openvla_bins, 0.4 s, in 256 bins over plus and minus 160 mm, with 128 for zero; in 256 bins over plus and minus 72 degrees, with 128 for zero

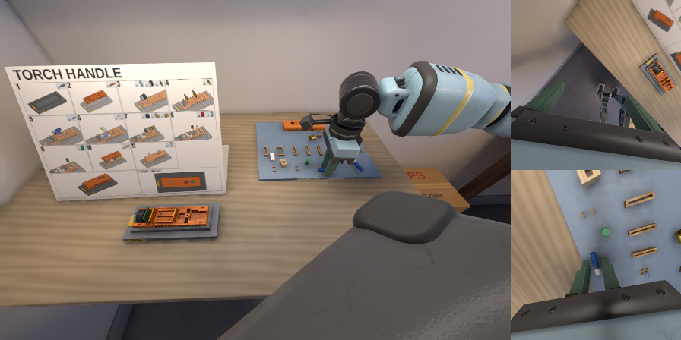R 199 -6 524, 0 67 75, 4 -75 67, 22. L -416 83 121, 0 67 74, 83 -42 38, 110. Base. Head -34 48. Camera 410, 0 -67 -74

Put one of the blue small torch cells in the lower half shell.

128 128 128 128 128 128 0 128 128 128 128 128 128 255 128 128 128 128 128
